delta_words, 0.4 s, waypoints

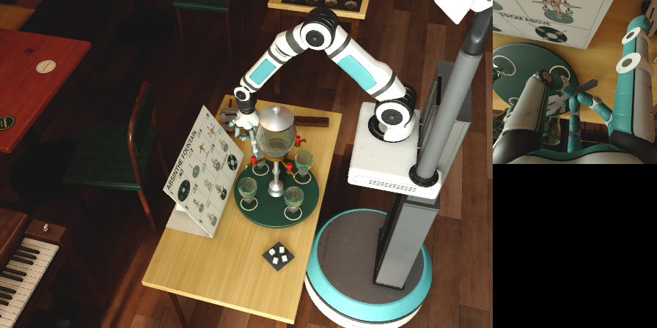R -55 1464 1307, 3 100 -5, 87 0 49, 8, tips 0 -11 133, 104 -34 137, 7 10 132, -7 9 133, -107 -35 133. Base. Camera 1609, -4 78 62, 100 5 0

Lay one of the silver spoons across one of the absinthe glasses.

R right 2 down 5 away 6 close 8t500503498i502499499m499497499r502497498l500500500 B500500500
